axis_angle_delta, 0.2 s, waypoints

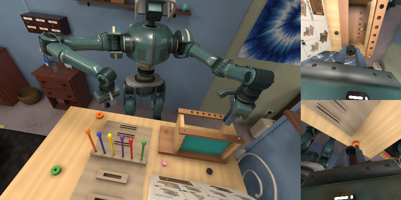R 366 -271 179, -17 -11 -98, 52 -85 1, 27. L 607 240 289, 0 1 -100, -87 49 0, 27. Base. Camera 896 -188 719, -70 19 -69, 18 98 9

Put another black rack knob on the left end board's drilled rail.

right position: 0.0 0.0 0.0; rotation: 0.66 -0.74 -0.09 0.1; gripper: 0.0
left position: 0.0 -0.1 0.0; rotation: 0.77 0.40 -0.49 0.2; gripper: 0.0
base: 0.0 0.0 4.4
